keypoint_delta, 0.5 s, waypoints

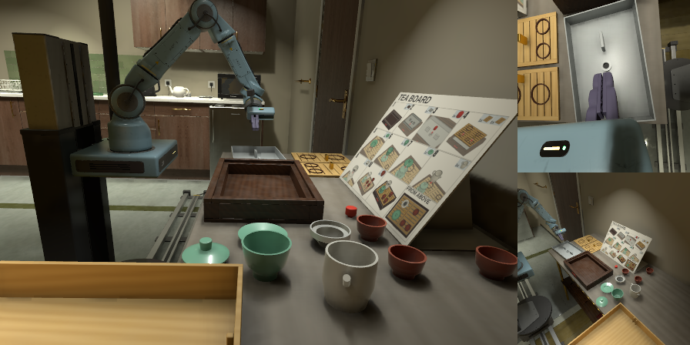R -7 157 1140, 9 64 -77, -99 0 -12, 1. Base. Camera 1098, 1 28 96, 100 -3 0

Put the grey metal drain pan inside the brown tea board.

R497552500519500503482500499
